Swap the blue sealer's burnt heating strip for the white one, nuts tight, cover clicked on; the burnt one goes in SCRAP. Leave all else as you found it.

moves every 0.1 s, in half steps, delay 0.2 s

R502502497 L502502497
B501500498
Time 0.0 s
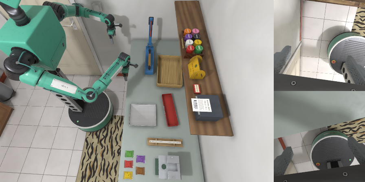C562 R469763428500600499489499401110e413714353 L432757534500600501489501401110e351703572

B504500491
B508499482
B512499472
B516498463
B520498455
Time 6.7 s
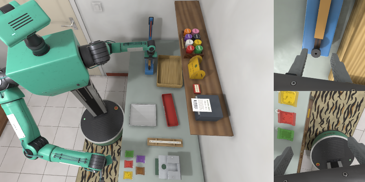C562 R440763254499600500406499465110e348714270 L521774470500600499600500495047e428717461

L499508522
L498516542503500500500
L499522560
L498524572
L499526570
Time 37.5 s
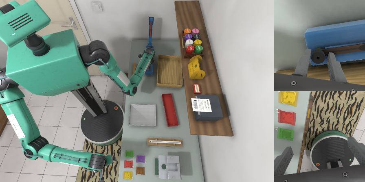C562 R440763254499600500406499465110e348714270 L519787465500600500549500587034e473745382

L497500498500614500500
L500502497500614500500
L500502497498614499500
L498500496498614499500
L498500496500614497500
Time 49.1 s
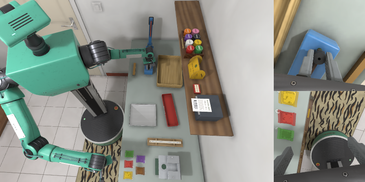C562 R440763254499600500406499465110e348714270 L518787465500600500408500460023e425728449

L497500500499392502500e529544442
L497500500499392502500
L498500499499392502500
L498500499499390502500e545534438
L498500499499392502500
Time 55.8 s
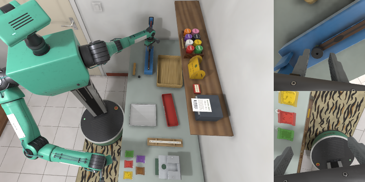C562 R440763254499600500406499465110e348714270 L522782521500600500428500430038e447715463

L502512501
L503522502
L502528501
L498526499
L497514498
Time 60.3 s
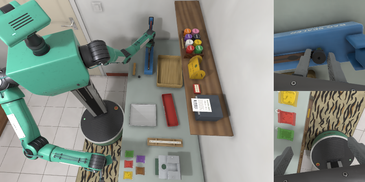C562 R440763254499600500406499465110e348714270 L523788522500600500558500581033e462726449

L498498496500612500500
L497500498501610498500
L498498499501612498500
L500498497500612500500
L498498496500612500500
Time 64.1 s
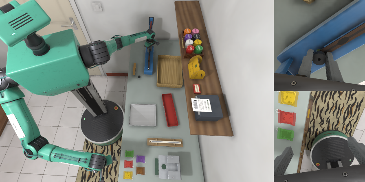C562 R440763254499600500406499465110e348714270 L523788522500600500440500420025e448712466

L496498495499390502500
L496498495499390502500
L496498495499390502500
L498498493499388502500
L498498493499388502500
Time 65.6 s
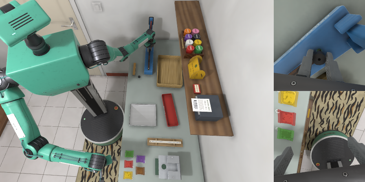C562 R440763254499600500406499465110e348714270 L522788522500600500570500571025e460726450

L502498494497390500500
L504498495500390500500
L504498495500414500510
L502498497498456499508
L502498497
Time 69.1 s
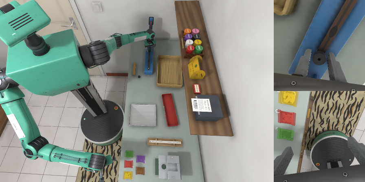C562 R440763254499600500406499465110e348714270 L523788522500600500402500480033e447707469

L498498496500498500467
hold
hold
hold
L500498497501476498500
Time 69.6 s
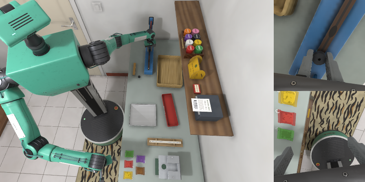C562 R440763254499600500406499465110e348714270 L523787522500600500402500479025e447707469

L500498497502434501500e528512486
L500498497502402501500
L498498496500392500500
L498498496500390500500
L498498496500388500500
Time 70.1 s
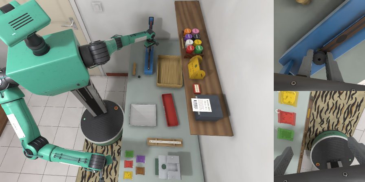C562 R440763254499600500406499465110e348714270 L523787522500600500431500427025e448711467

L498498496500390500500
L498498496499390502500e537514481
L496498495499390502500
L498498493500390500500
L498498493500390500500
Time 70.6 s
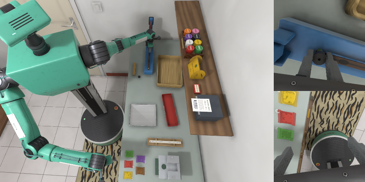C562 R440763254499600500406499465110e348714270 L523787522500600501525501403025e450716462

L498498493497390500500
L498498493497390500500
L498498493499390502500
L498498493500388500500
L499498492500388500500e545508481
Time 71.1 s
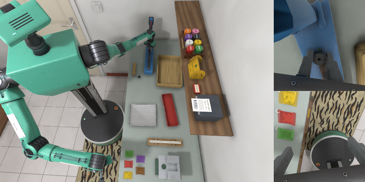C562 R440763254499600500406499465110e348714270 L523787522500600500595501469025e453721457

L500498493498390499500
L500498493498390499500
L500498493498392499500
L500498493498390499500
L502498494498390499500
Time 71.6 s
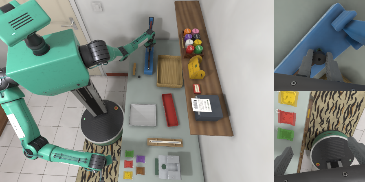C562 R440763254499600500406499465110e348714270 L522787522500600500577500564025e459725451

L502498494497390500500
L502498494497390500500
L504498495500390500500
L504498495500414500510
L502498497498458499509
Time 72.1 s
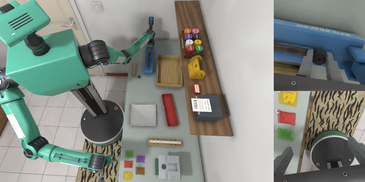C562 R440763254499600500406499465110e348714270 L522787522500600500487500599025e466728445

L500498497500488500500
hold
L498498496500524500500
L498498496501568498500
L498500496501598498500
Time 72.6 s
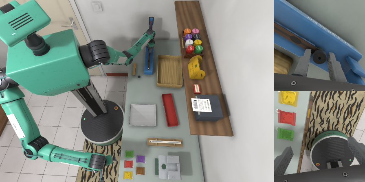C562 R440763254499600500406499465110e348714270 L523787522500600500474500596034e467728444

L497500498500610500500
L500498497500610500500
L497498498501610498500e495478529
L498498496500610497500
L499498494498610499500
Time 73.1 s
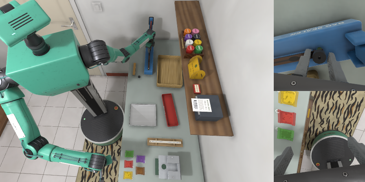C562 R440763254499600500406499465110e348714270 L523787522500600500563500577034e460726450

L497500498500610500500
L497500498501610498500
L498498496501610498500
L498498496500610500500
L498500496500610500500
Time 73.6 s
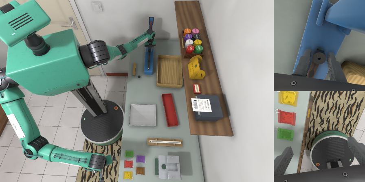C562 R440763254499600500406499465110e348714270 L523787522500600500599500487034e454722456

L498500496500610500500
L498498496501608498500
L498498496500610497500e513476520
L498498496498612499500
L500498497500610500500
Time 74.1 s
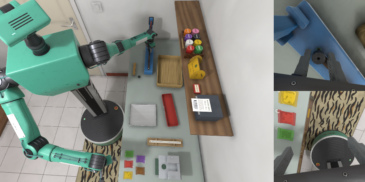C562 R440763254499600500406499465110e348714270 L523787522500600500542500409034e450717461

L500500497501610498500
L498500496501610498500
L496498495501610498500
L498498496501610498500e520482513
L497500498500610500500
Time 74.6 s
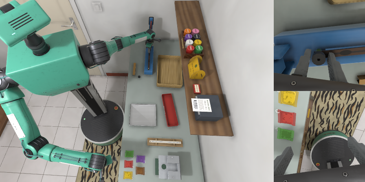C562 R440763254499600500406499465110e348714270 L523787522500600500447500415034e448711466

L498500496500610500500
L498498496501586498500
L498498496501544498500
hold
hold
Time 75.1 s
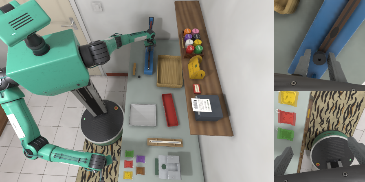C562 R440763254499600500406499465110e348714270 L523787522500600500402500479034e447707469

L498500496500500500467
hold
hold
hold
L500498497500492500500
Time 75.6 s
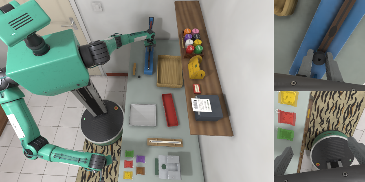C562 R440763254499600500406499465110e348714270 L523787522500600500402500479025e447707469

L500498497500454500500
L500498497500414500500
L500498497500394500500
L498498496499390502500e533518483
L498498496499390502500
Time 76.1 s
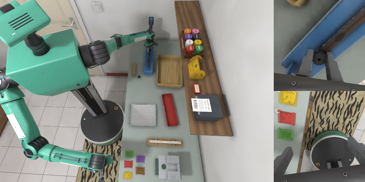C562 R440763254499600500406499465110e348714270 L523787522500600501425501434025e447710468

L498498496499388502500
L496498495499390502500
L496498495499390502500
L496498495497390500500
L496498495498390499500e539514482
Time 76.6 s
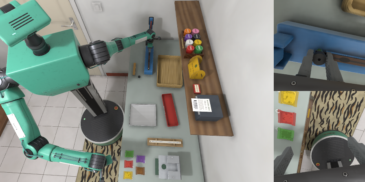C562 R440763254499600500406499465110e348714270 L523787522500600501515501401025e449715463

L498498493498390499500
L498498493497388500500
L498498493497390500500
L498498493500390500500
L499498492500390500500
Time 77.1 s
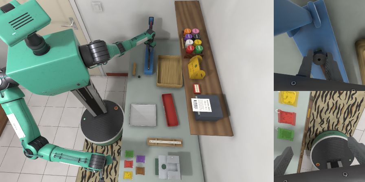C562 R440763254499600500406499465110e348714270 L523787522500600500592500460025e453720458

L499498492500390500500
L500498493498390499500
L500498493498390499500
L500498493498390499500e548502484
L502498494498392499500
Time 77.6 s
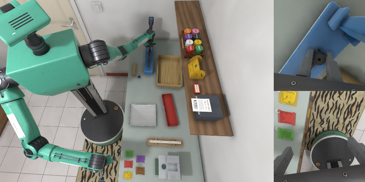C562 R440763254499600500406499465110e348714270 L522787522500600500583500556025e457724452

L502498494498390499500
L502498494498390499500
L504498495498390499500
L504498495498398499510
L504498495498434499509
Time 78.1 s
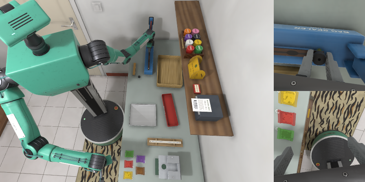C562 R440763254499600500406499465110e348714270 L522787522500600500498500600025e465728445

hold
L497498498500496500500
L497498498500506500500
L498498496500544500500
L498500496500586500500
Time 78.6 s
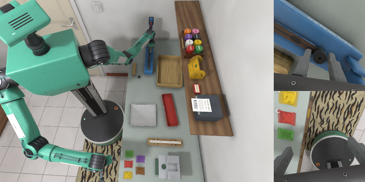C562 R440763254499600500406499465110e348714270 L523787522500600500470501595034e467728444

L497498498501606498500
L497498498501610498500
L498498496501610498500
L498500496500610500500
L498500496500610500500
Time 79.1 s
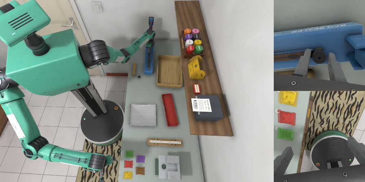C562 R440763254499600500406499465110e348714270 L523787522500600500556500583034e460726450

L497498498501608498500
L497498498500610497500
L498498496498610499500e506474525
L498500496500608500500
L499500494501610498500
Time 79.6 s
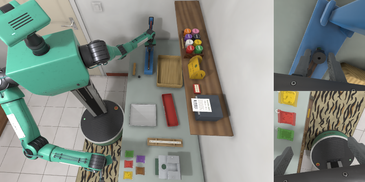C562 R440763254499600500406499465110e348714270 L523787522500600500600500498034e455722456

L500498497501610498500
L497498498500610500500
L498498496500610500500
L498500496500610500500
L500498497501610498500
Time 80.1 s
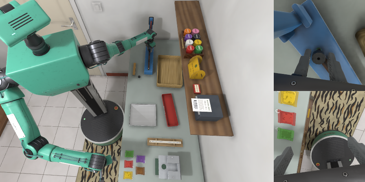C562 R440763254499600500406499465110e348714270 L523787522499600500543500410034e451717461

L498498496501610498500
L498498496501610498500e516480515
L498500496500610500500
L498500496500610500500
L498500496500610500500
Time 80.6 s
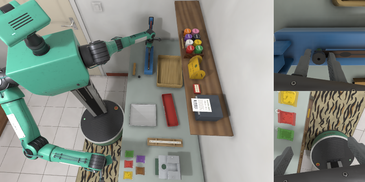C562 R440763254499600500406499465110e348714270 L523787522500600500455500410034e448712466

L498498496500608500500
L498498496500602497500
L498498496500566497500
L497500498500526500500
hold
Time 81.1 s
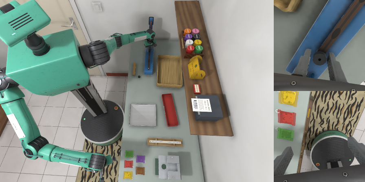C562 R440763254499600500406499465110e348714270 L523787522500600500403500477034e447707470

hold
L499498494501500498467
hold
hold
hold
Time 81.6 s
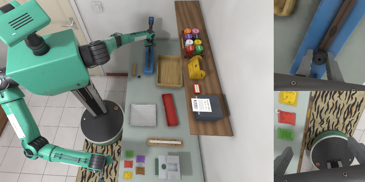C562 R440763254499600500406499465110e348714270 L523787522500600500402500479025e447707470

L500500497500492500500
L500500497500454500500e530510490
L500498497500414500500
L500498497500394500500
L498498496499388502500
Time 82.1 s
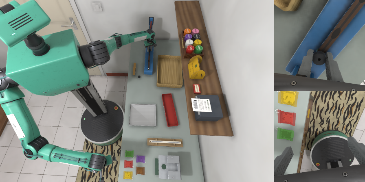C562 R440763254499600500406499465110e348714270 L523787522500600500413500450025e447709468

L498498496499388502500
L498498496499388502500e535518481
L496498495499390502500
L496498495499388502500
L496498495497390500500
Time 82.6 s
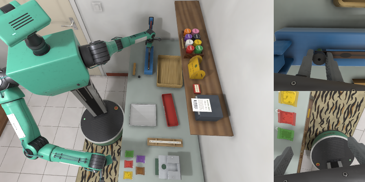C562 R440763254499600500406499465110e348714270 L523787522500600501496501400025e449714464

L498498493497392500500
L498498493497390500500
L498498493498390499500
L498498493498390499500e542510482
L498498493497390500500
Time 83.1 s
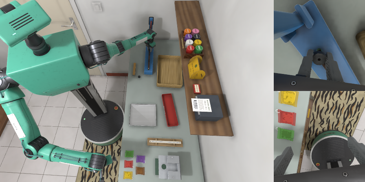C562 R440763254499600500406499465110e348714270 L523787522500600501582501443025e451719459

L499498492498390499500
L499498492498390499500
L500498493498390499500
L500498493498390499500
L500498493498388499500
